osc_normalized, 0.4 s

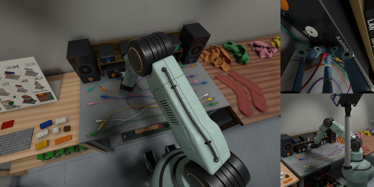R 644 118 50, 83 -17 -53, 8 -90 42, 6, tips 0 -13 146, 3 2 145, -12 9 147. Base. Head -15 58. Camera 40 192 714, 51 -14 -85, -26 -97 0

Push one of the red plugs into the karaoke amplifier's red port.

[-0.018, -0.002, 0.002, 0.000, 0.000, 0.000, 0.69, 0.000, -0.027, 0.007, 0.071, 0.039, 0.013, -0.027, 0.008, -0.002, 0.000, 0.000, 0.000, 0.000, 0.000]
